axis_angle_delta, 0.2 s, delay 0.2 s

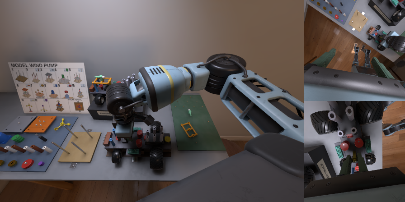R 424 -18 118, 0 0 -100, -94 33 0, 19. L 367 225 464, 0 0 -100, 0 -100 0, 110. Base. Head -20 45. Camera 190 -28 535, 67 -24 -71, -34 -94 0

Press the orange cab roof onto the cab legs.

right position: -0.1 -1.8 4.4; rotation: 0.19 0.37 0.91 1.1; gripper: 5.9
left position: 0.0 0.0 0.0
base: 0.0 0.0 0.0
